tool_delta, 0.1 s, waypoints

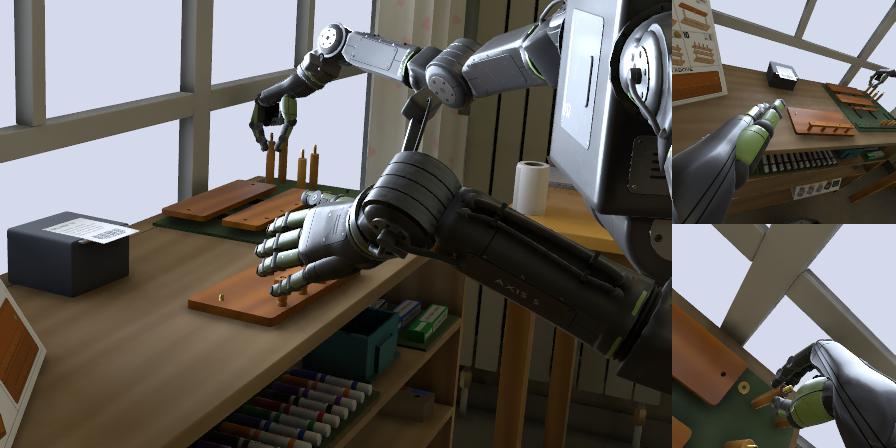R -95 379 1970, -5 100 1, -96 -5 28, 8, tips 14 35 124, 24 57 126, 6 59 125, -10 40 63, -21 39 57. L 49 312 1045, 35 57 74, 92 -7 -38, 30, tips 56 -104 75, 26 -144 96, 5 -154 102, -17 -144 97, -39 -121 88. Base. Camera 469, 2 26 97, 100 -6 0

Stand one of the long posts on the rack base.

R500500488500500500492t501508498i499493498m500497499r500500498l500500498 L500500499499500499501t501501501i500501500m500500500r500500501l500498498 B500500500
